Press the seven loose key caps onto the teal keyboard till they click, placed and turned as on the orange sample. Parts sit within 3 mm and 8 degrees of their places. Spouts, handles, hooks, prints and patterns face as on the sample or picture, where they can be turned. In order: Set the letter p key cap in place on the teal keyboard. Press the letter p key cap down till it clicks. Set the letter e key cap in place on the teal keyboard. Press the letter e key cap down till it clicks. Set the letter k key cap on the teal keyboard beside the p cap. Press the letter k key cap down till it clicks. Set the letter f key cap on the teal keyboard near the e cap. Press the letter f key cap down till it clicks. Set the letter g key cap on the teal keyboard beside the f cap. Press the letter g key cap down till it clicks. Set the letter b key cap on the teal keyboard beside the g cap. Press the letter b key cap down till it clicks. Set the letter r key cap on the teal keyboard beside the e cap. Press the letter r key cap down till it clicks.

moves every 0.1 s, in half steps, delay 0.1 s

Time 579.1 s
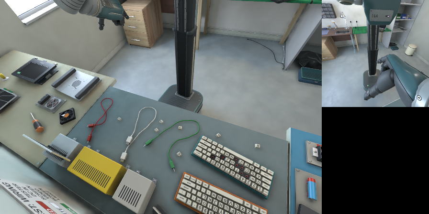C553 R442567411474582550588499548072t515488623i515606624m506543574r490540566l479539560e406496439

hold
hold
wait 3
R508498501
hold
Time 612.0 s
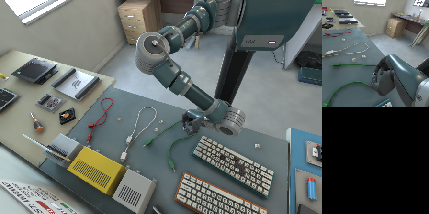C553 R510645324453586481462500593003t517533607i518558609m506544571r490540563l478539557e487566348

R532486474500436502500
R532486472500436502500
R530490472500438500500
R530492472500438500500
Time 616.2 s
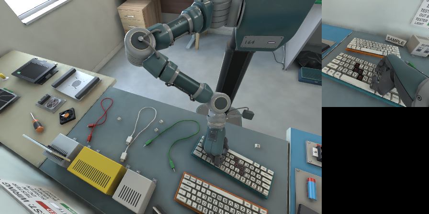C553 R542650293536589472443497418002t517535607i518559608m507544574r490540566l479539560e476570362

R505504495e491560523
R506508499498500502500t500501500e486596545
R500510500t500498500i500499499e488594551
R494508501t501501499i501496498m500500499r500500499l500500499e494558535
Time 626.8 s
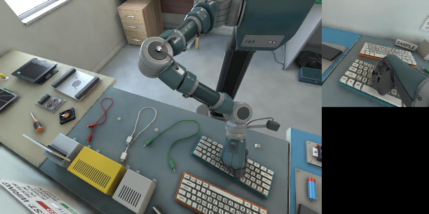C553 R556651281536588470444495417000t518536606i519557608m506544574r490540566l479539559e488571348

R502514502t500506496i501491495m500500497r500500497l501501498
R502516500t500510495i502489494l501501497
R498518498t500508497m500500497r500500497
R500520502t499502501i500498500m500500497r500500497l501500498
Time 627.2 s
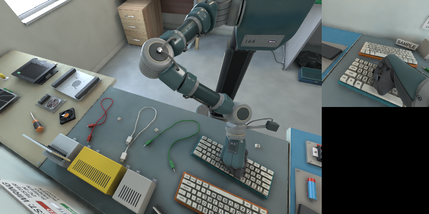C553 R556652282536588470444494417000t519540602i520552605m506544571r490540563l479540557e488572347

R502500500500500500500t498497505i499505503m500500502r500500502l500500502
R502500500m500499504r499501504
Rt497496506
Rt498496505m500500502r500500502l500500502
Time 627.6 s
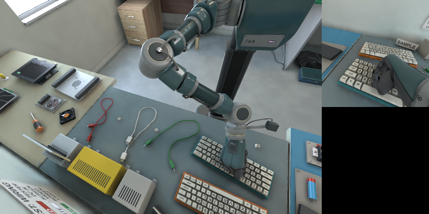C553 R556651281536588470444495417000t518540604i519556608m506543573r490540565l479540558e488571348

hold
Rt498495504
Rt498494504
R497498506500504500500t497487504i499506500
R491482511498508498500t497482504i499508500
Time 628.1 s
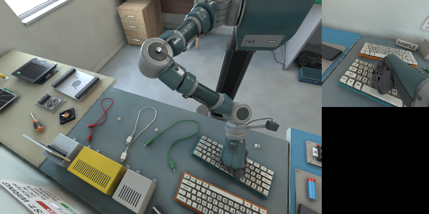C553 R556651281536588469444494417000t518539606i519557608m506543574r490540566l479539560e488571348

R475470523497520496500t497482503i499507500
R453464538495536493500t500492499
R435470552497548496500t502503497
R424478559497556496500t502507497e471506535
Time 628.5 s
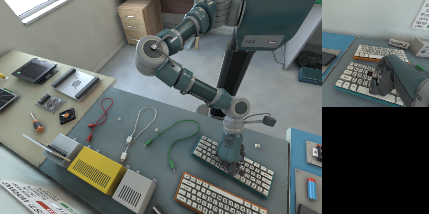C553 R551646285534586463433495426018t515521609i518565608m506543574r490540566l479540560e484571352

R422484559498558498500e476508531
R422490559498560498500e476508529
R422494559500560498500e480512528
R422496561500560500500t500501500e483512526
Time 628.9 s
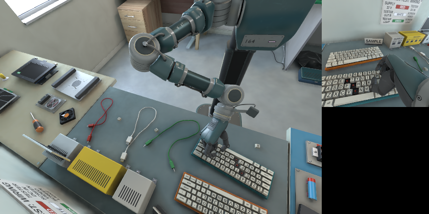C553 R532642297517585450408496462011t517528606i518565608m506543574r490540566l479540560e478573360

R420496560500560500500
R422498559500560500500
R422502559500560498500e482508532
R422504559502560498500e482490528
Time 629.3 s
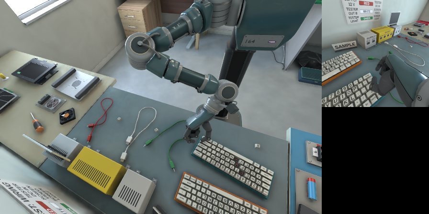C553 R515642309496584447400497502010t517529607i518565608m506543574r490540566l479540560e474575366

R420504558502560498500e484490530
R422504557502560500500e482490532
R422510557502558498500e484490534
R422512557502558498500e481492540
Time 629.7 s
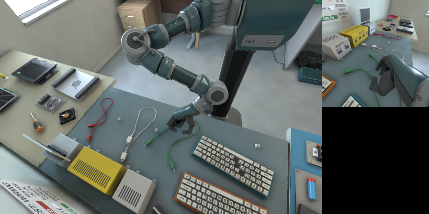C553 R498643321477585453409499543010t517529606i518565608m506543574r490540566l479540560e470572372

R429516554502554496500e483500542
R440520547502548496500e483504540
R456522533504536497500
R473522521504522497500
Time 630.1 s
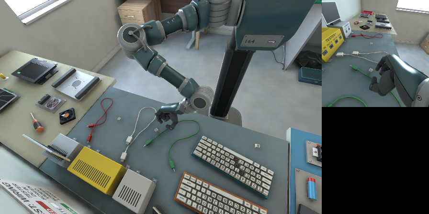C553 R483647331464587465430500572010t517529606i518565608m506543574r490540566l479540560e467573380

R489516511502510496500
hold
hold
hold
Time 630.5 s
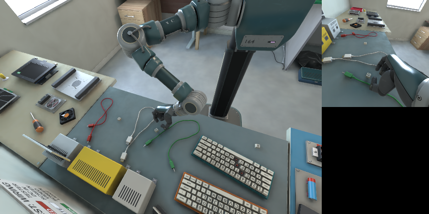C553 R480649333464588469435500576010t517529606i518565608m506543574r490540566l479540560e467573381

R493508493500502502500
R484518486498502504500
R480526483498502504500
R482528486498502502500
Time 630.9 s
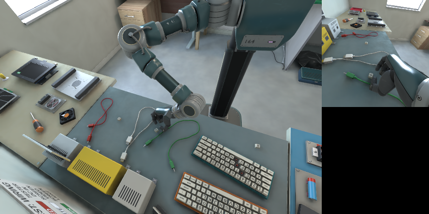C553 R477653331462587469436500577010t517529606i518565608m506543574r490540566l479540560e467575379

R489524493
R495516495t500502500i500497500
R500508500502500500500t500505500i500495500
R500502500502500498500i500495500
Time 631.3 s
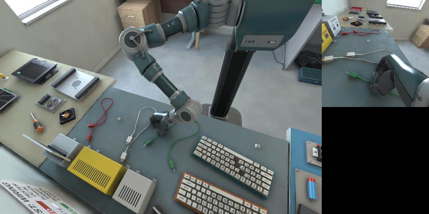C553 R475656330461587469437500578007t517531607i518562608m506543574r490540566l479540560e468576378

Ri501495500
R502498500500500498500t500502500i501495500
R504498500502500498500i501495500
Rt500499499i500498499m500500499r500500499l500500499
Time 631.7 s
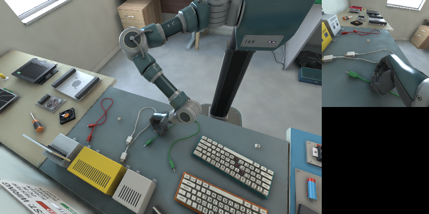C553 R475656330463588470437500578002t517533607i519558609m506543574r490540566l479540560e468576378

Ri500499498m500500498r500500498l500500498
Rm500500497r500500497
Rt500503499i500498499l500500498
R504490500498498502500
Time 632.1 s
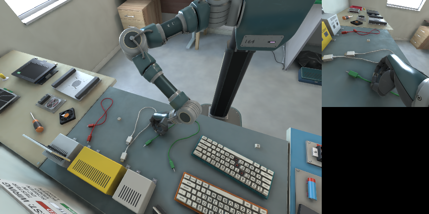C553 R476657329463588471437499578003t517532606i518558608m506543571r490540564l479540558e468576378

R508474497498494502500m500500499
R526456487498484504500r500501499
R547448476497468506500
R567450464495454505500
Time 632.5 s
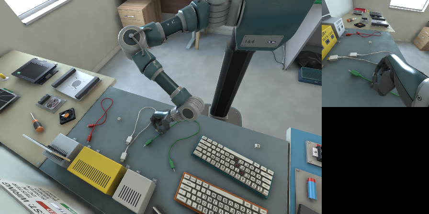C553 R480649327465587465428499570003t517533607i518558608m506543570r490541563l478540557e468574378

R578460457496446503500
R582468454496442501500e514480468
R585476452498442502500
R584482454498442500500
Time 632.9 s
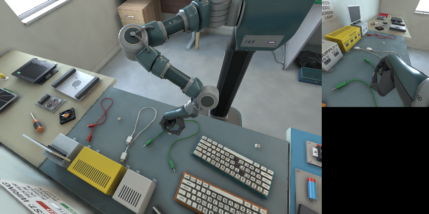C553 R497642317480585452407499537003t517533607i518558608m506543570r490541562l478540557e471570371

R584488454498440500500
R584490454498440500500
R585492452500440500500
R585496450500440500500
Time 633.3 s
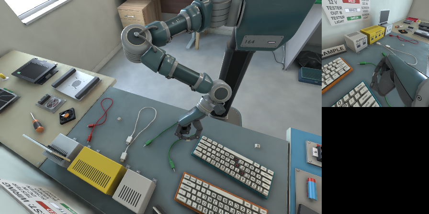C553 R512641308498585447400499502003t517533607i518558608m506543570r490541562l478540557e473568367

R585500450500440500500e513482475
R585502452500440500500
R585502450500440500500
R585508452502440500500
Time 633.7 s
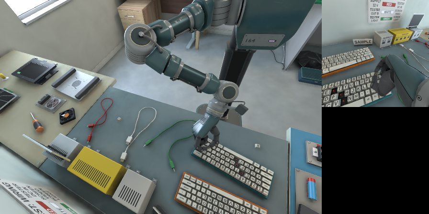C553 R532641297522585453410499456003t517533607i518558608m506543570r490541562l478540557e478565359

R585510450502440500500
R580516454504444500500
R572518459504452502500e528492467
R554520471504464502500
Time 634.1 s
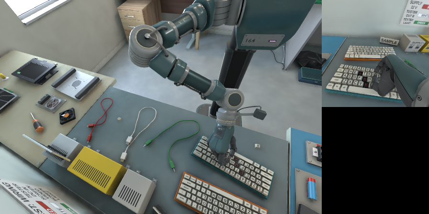C553 R547644289536587465431499428003t517533607i518558608m506543570r490541562l478540557e481565355

R534522482503476504500
R517516490502488502500
hold
R502502500500500500500
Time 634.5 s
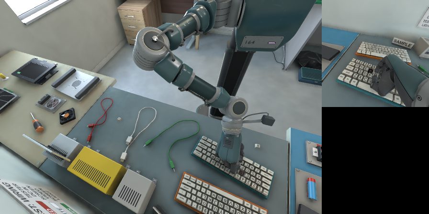C553 R553648285538588472443500418003t517533607i518558608m506543570r490541562l478540557e486564350

hold
hold
R504506500
R504512502
R504514502500502500500
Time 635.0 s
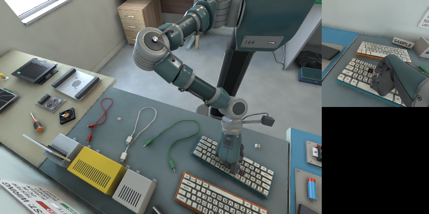C553 R553649285538588472442499418003t517533607i518558608m506543570r490541562l478540557e486565350

R502510502t500501499
R502506500500500502500t500501500i500499500
R502502500502500502500t500499500i500501500
R502496500t500498500i500502500
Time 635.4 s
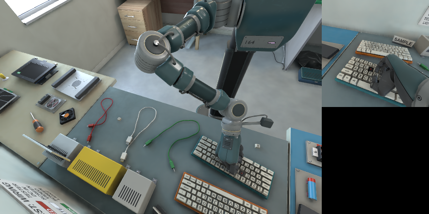C553 R553651285538588472442499419003t517533607i518558608m506543570r490541562l478540557e486566349

R502492502t500497500i500503500
R502494502i499505500m500500502r500500502l500500501
Rt500499500l500500502
Rm500500503
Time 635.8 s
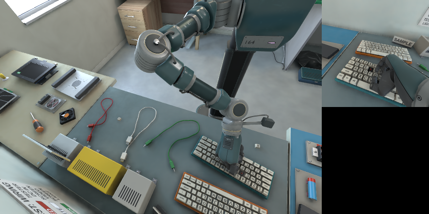C553 R553650286537589473442500419008t517530607i518562608m506543571r490541563l478540557e486566349

Rr500500502
Rl501500501
R502498500498500502500t500505500i501494500r500499501
R500498498496500503500
R499500496494500503500i501494500
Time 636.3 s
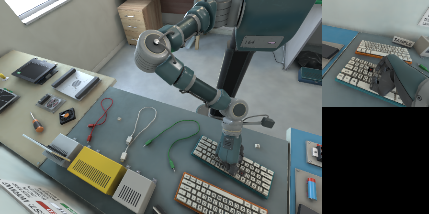C553 R553650285537589472442499419005t517532607i518561609m506543574r490540566l479539559e487566349

R497500496493500505500i500497499
R497504496
R500506498t500502500
R502510500t500498499
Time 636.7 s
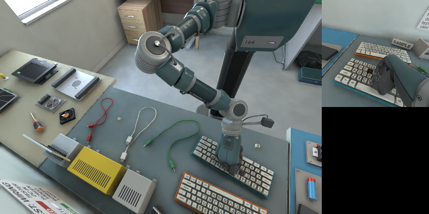C553 R552650284535589469442494419000t517535607i518557608m506543574r490540566l479539559e487567349

R502512502t501502498i501495498m500500499r500500499l500500499
R502514502t501506496i502491495m500500497r500500497l500500497
R502516502t501511495i503488493m500500497
R500518500t500509497i501492496m500500497r500500497l501500497
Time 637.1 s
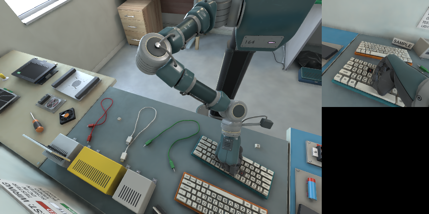C553 R552652284535588469442494419000t519540602i520551605m507543572r490540564l479540557e487568349

R502520502t498497505i499505503m500500502r500500502l500500502
R502500500500500500500i499506504m500500504r500500502l500500502
Rt497496505i497505503l500500503
Rt497495505i498503502r499500502
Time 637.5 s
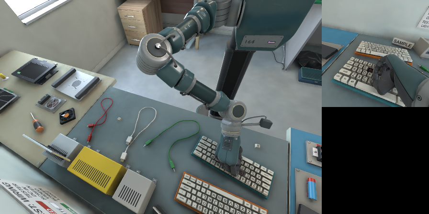C553 R552652284535588469442494419000t519540603i520554606m507543573r491540564l479539558e487569349

hold
Rt497496504r500500501
hold
R503504504t498493504i500502499
R505494507500504500500t498486504i499507499
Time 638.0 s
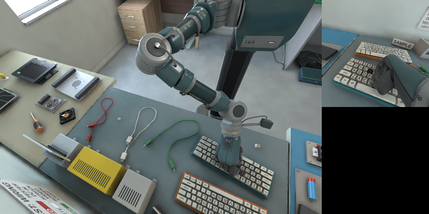C553 R552651284535588468442494419000t518539606i518557608m507543574r490540566l479539559e487568349

R511478509498510498500t498483503i499508499
R526468521497526496500t498484502i499506500
R538466533497540496500t501497499
R551476545499552496500t502504498
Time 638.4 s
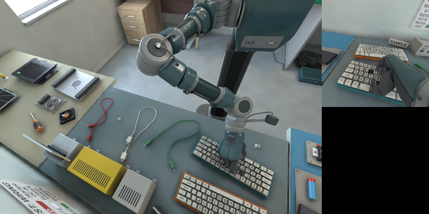C553 R556646287532587462429495429017t516522609i518565607m507543574r490540566l479539559e490569346

R555484547499558496500t502506498
R556492549500560496500t501504498e593530437
R556496549500562498500e611508433
R557498547500562500500e623502439
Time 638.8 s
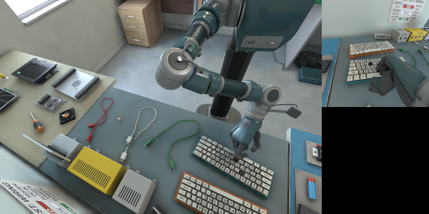C553 R566644296517586452407497463011t518528606i517565607m507543574r490540566l479539559e508574334

R557502547500562500500e619502451
R555506547502562498500e611504464
R553510547502560496500e600518476
R549514540502552496500e580524486
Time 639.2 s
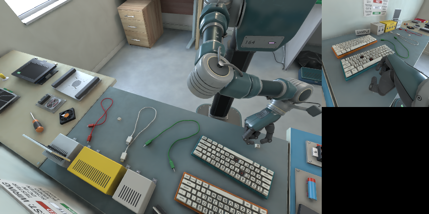C553 R576645305497586449400499505011t518528606i517565607m507543574r490540566l479539559e530575326

R540520535504544499500e564522492
R527518524504530499500e547514496
R516518516504518499500
R507512507502508498500
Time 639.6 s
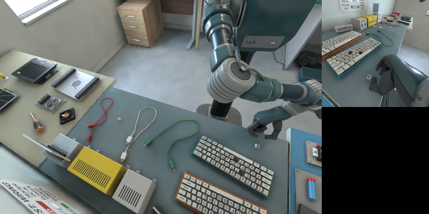C553 R581648311486587454404500528011t518528606i517565607m507543574r490540566l479539559e540579325

R504506502
hold
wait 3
R500500502
R498500502
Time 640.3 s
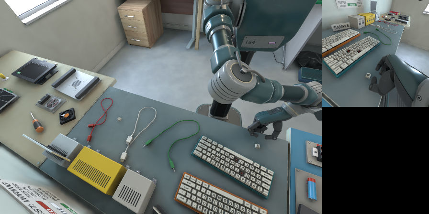C553 R582649311486588454404500529011t518528606i517565607m507543574r490540566l479539559e540580325

hold
R500500502
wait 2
R497510490498504502500e498510502
R495520479496506501500e498522504
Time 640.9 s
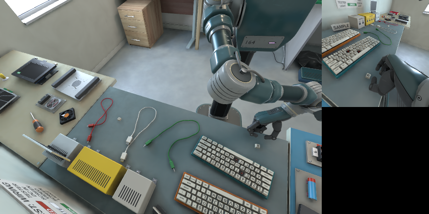C553 R581650310486587454404500529011t518528606i517565607m507543574r490540566l479539559e540581325

R491528473496506501500e495530505
R493528477498504500500e493534507
R496524485e497526506
R499516492500502500500t500501500i500498500e500518504
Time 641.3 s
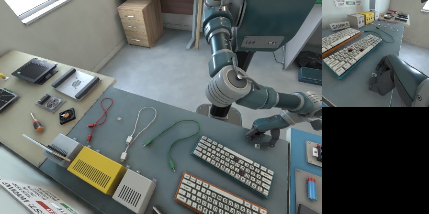C553 R579656305484587453405500533011t518528606i517565607m507543574r490540566l479539559e539587327

R500508498t500503500i501495500e502510502
R502502500502500500500t500503500
R502500502504500499500t500504500i501495500
Ri500495500
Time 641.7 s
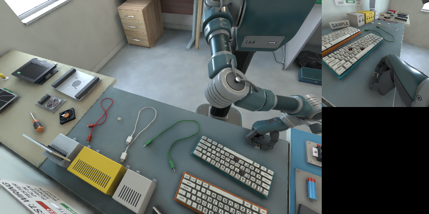C553 R580657305484587454406499533005t518532606i518560608m507543574r490540566l479539559e539588327

R500500502t500503500i500495500
Rt500502500i500495500
Rt500499499i500499499m500500499r500500499
Rm500500498r500501498l500500498
Rt500500499m500500497
